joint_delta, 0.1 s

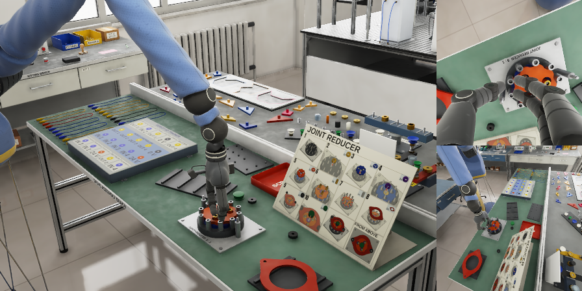R joints 12 129 -91 103 -12 24 53, 66 -962 97, 0 -1 -100, 85 52 -1, 15, tips 0 -19 176, 15 18 178, -15 18 178. Torso joints 692. Base. Camera -1157 -1422 905, 85 32 -41, 32 -94 -6

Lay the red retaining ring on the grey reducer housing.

R499508503501498507499499t500500500i500500500m500499500 B500500500
